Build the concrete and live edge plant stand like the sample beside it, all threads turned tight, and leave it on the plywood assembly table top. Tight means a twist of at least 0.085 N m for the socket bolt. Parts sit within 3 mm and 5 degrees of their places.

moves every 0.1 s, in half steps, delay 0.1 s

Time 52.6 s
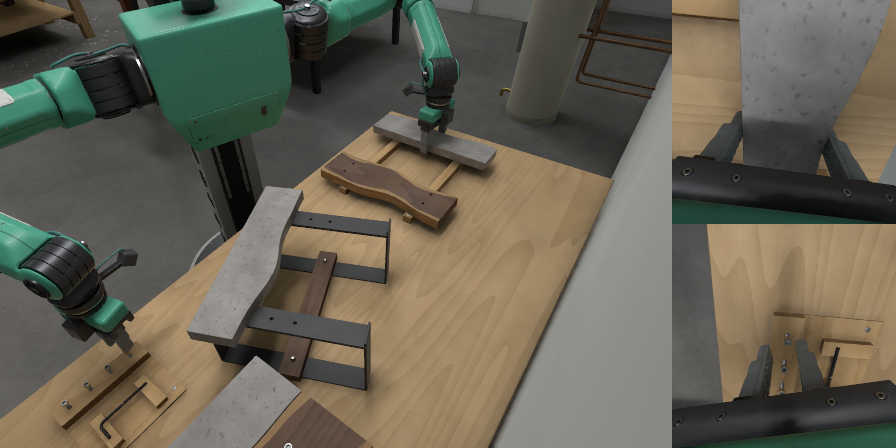C544 R394662350501600500593500462026e310582384 L563668511499600500568500573077e549585598

L496436500
L498460500
hold
hold
hold
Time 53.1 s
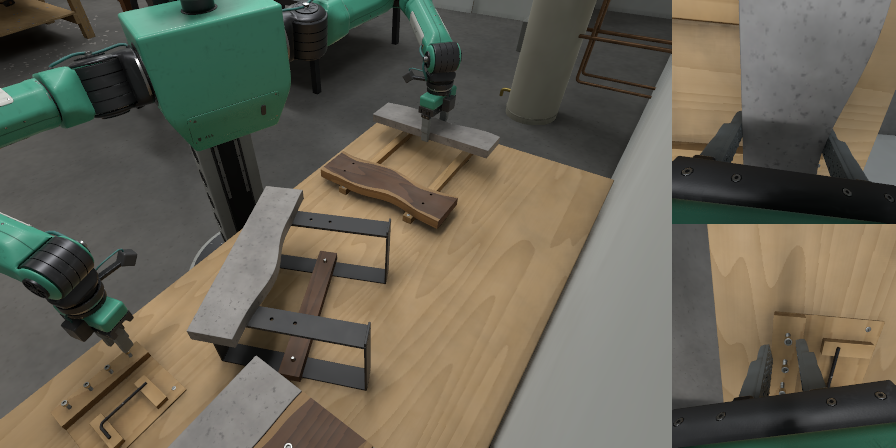C544 R394662350501600500593499462026e310582384 L563660511500600500568500573077e547586600

hold
hold
L496488502
L494488502
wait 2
L498486500502500500500
hold
L492482492502496500500
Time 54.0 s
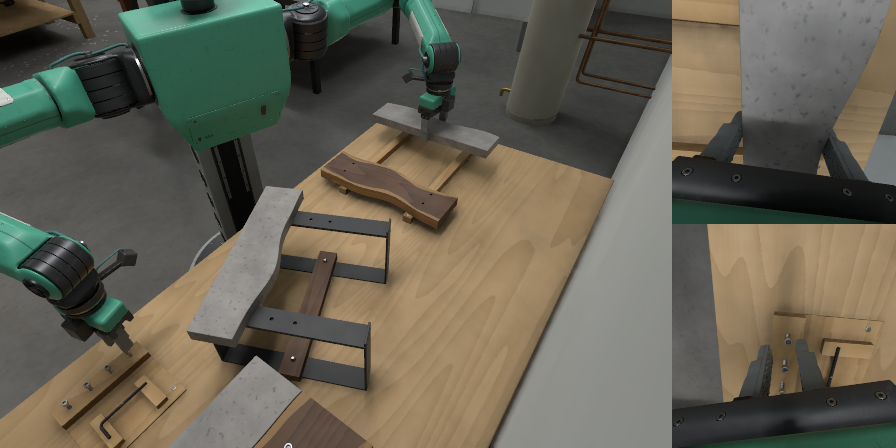C544 R394662350501600500593499462026e310582384 L563660511500600500568500573077e547586600

L484476476500490500500
L477466456500482500500
L471460439502476500500
L467456429502472500500
L464454425500472500500
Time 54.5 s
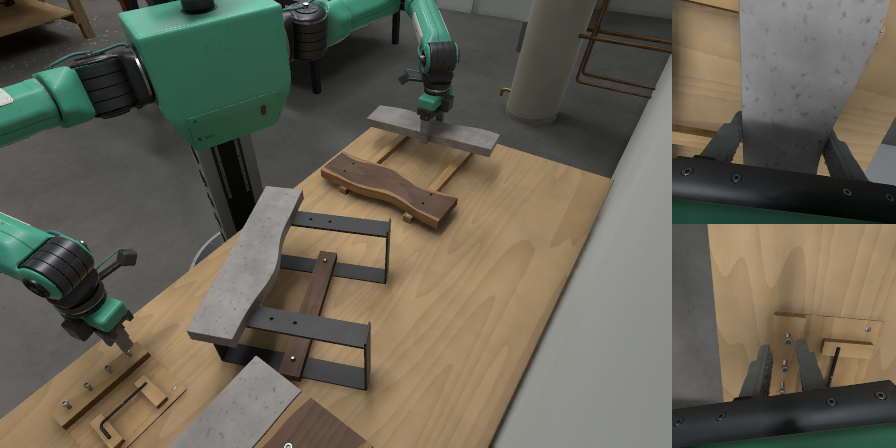C544 R394662350501600500593499462026e310582383 L559656503500600501558500582077e553587594

L464452421498470500500
L462450421500470500500
L460450417500470500500
L460450415500470500500
L460448415500468500500
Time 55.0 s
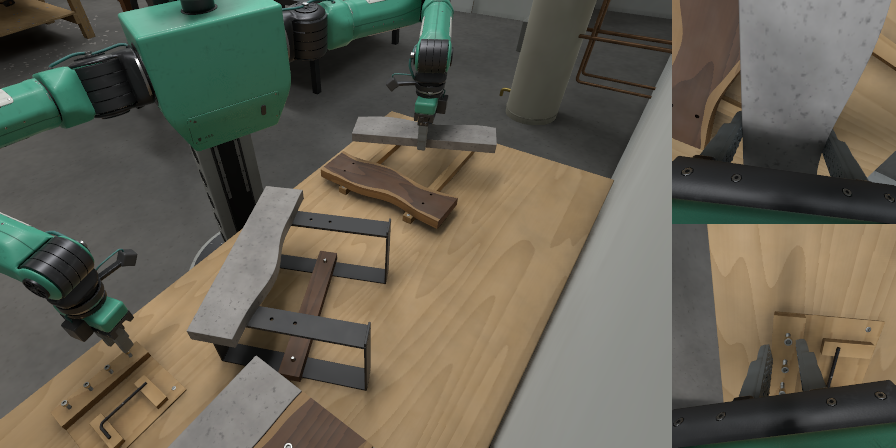C544 R394663350501600500593499462026e310582384 L550647482500600501530499595077e567590573

Re504500498 L462448415500466500500e538496391
L460450415500468502500e532490389
L460448415500468502500e524488386
L460450415500468500500e518490386
L460454413500466500500e510488384
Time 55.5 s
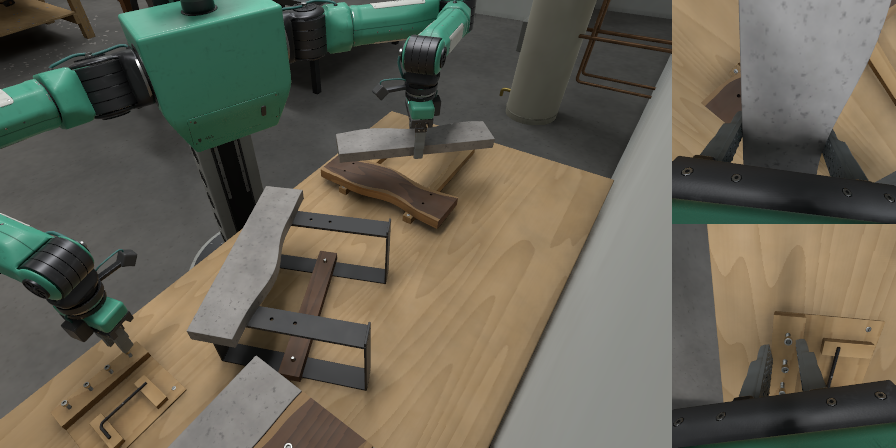C544 R394663350501600500593499462026e310581384 L541636459500600501497499600077e576590544

L458458411500466500500e504480386
Re504502496 L458464411500466502500e496482394
L458468409498466502500e488480390
L458474411498468502500
L458478411498468500500
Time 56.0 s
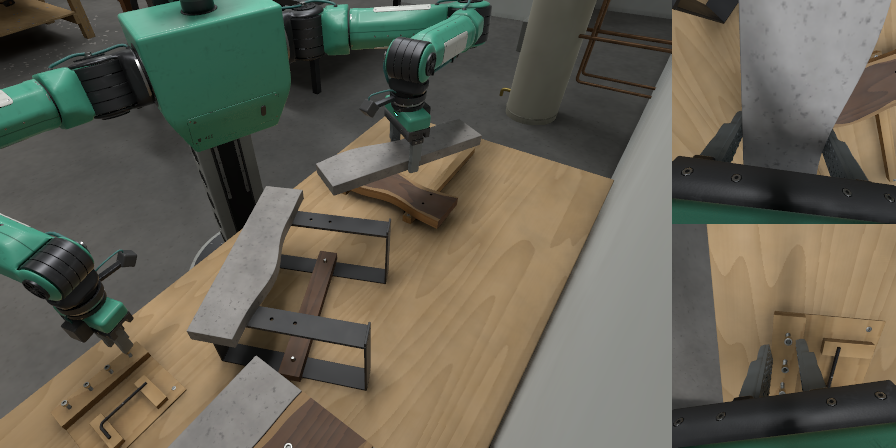C544 R394663350501600500593500462026e310582384 L530629435500600501463499593077e576586514

L460484411498466500500
L460486409498466502500
L460486407498466502500
L458486409498468502500
L460486411498468502500
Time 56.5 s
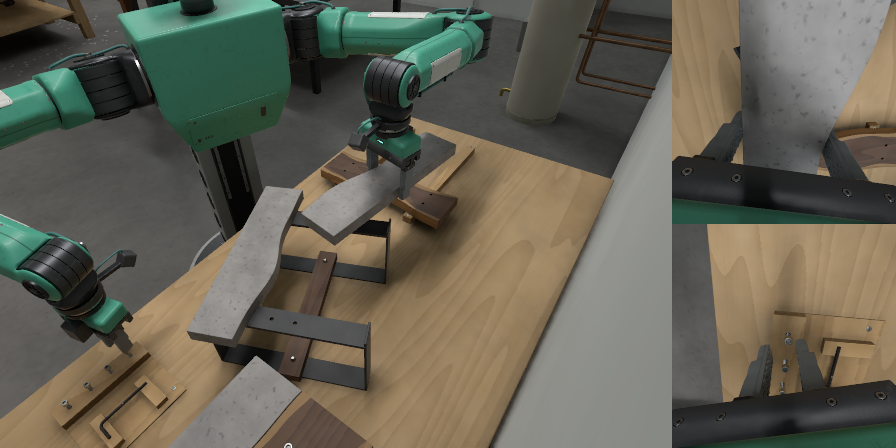C544 R394663350501600500593499462026e310582384 L520628410501600502435499576077e568584487

L460488409498466502500
L462488409498466502500
L462488409496466502500
L462486409496466502500
L466492419496470500500
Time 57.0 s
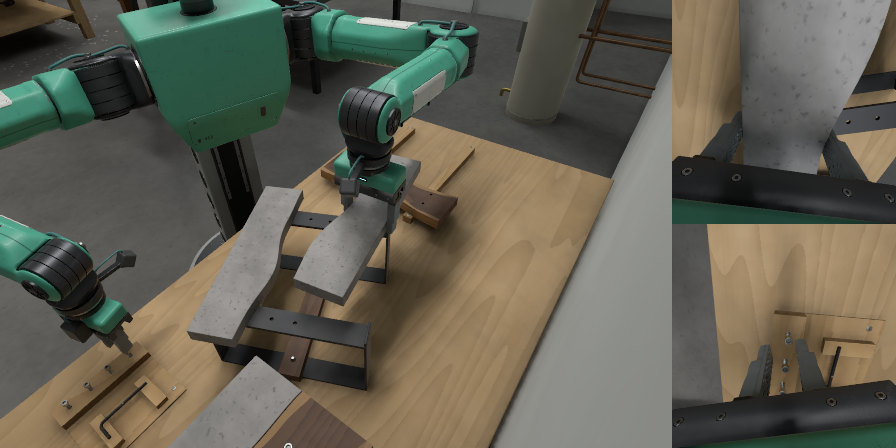C544 R394663349501600500593499462026e310582384 L509628385500600503414499550077e554583465

L469504431498474500500
L481518452496482502500
L494526478496492502500
L502520498
hold
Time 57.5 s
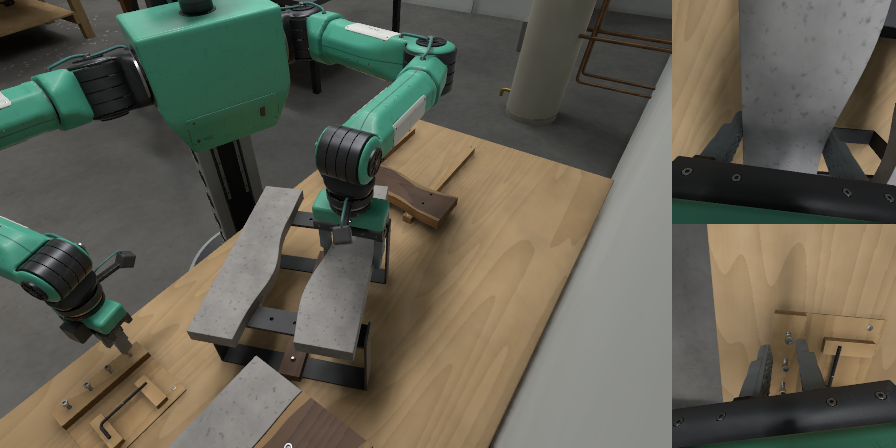C544 R394663349501600500593499462026e310582384 L501633369500600502405499531077e543585452

L504488504
L502486502
hold
hold
hold
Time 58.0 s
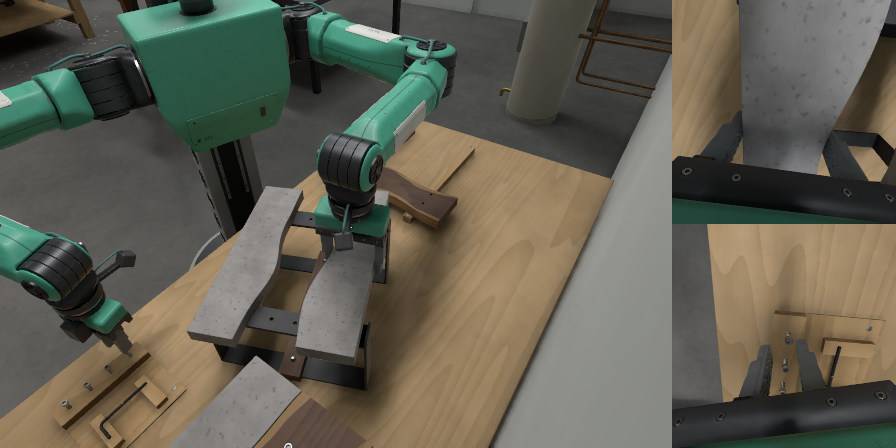C544 R394663349501600500593499462026e310582384 L502636369500600502405499532077e543586453

L504486506
L504486508
hold
hold
hold
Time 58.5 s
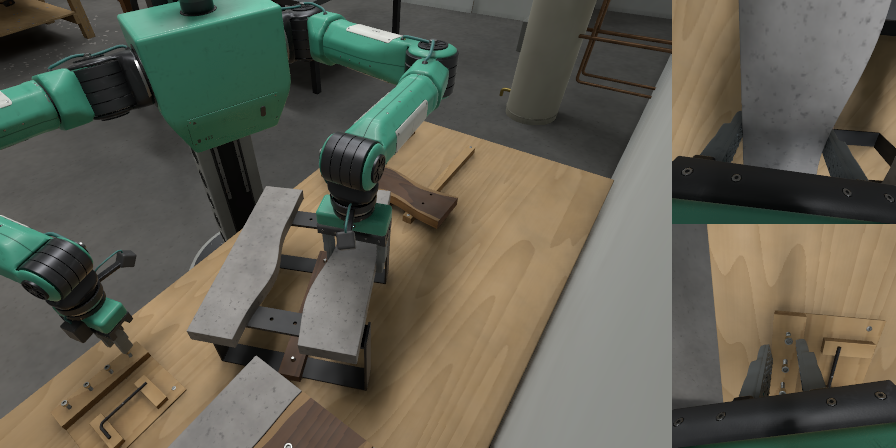C544 R394663350501600500593499462026e310582384 L503636370500600502405499532077e543586453

L500494500496500502500
L500502500
L504504502
L504500502498500500500
L502494502
L500492504
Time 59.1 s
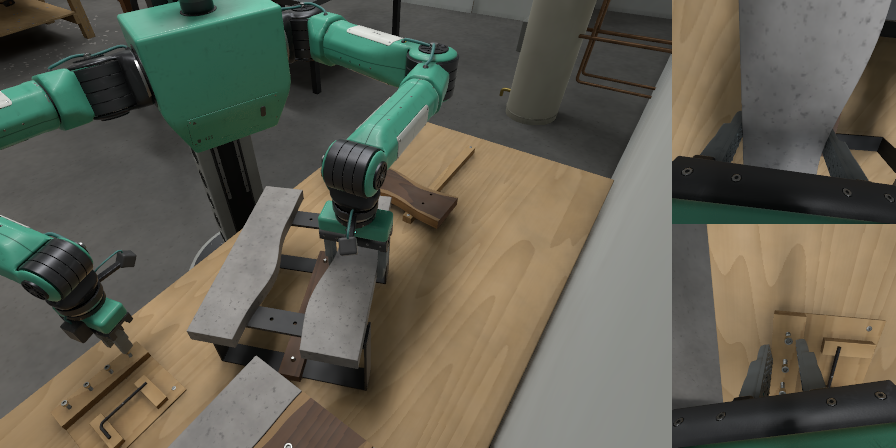C544 R394663349501600500593499462026e310582384 L503639369499600500405499532077e544588453

L500492504
L500492504
L500490502
hold
hold
hold
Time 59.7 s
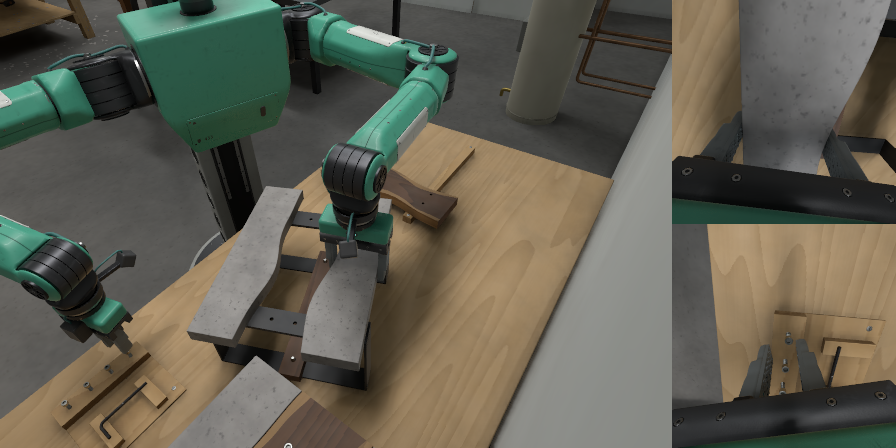C544 R394663350501600500593499462026e310582384 L503640369500600500405499532077e544588453

L500498504498500500518
hold
L500500504
hold
L502490502
L500462504
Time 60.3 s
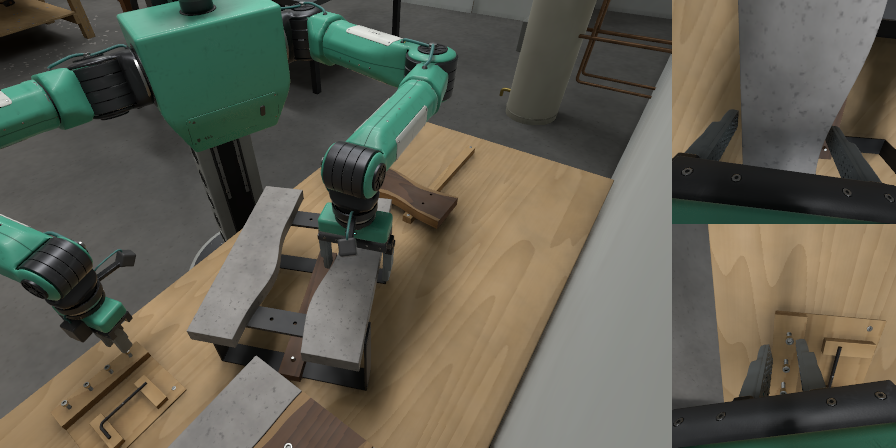C544 R394663350501600500593499462026e310582384 L503640369500600500405500532095e544588453

L502438518500496500500
L509428542500488500500
L519442570500478500504
L524464593500468502500
L526480607500462502500e564488577
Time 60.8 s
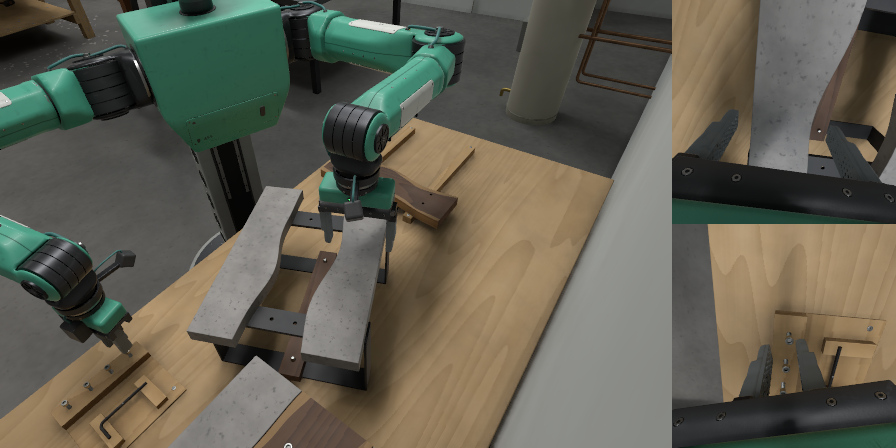C544 R394663350501600500593499462026e310582384 L505626377500600499403500524099e549582459

L528486613502462500500
L526490611502462500504
L526496611502460502500
L526504609502460502500
L528516611502460500500
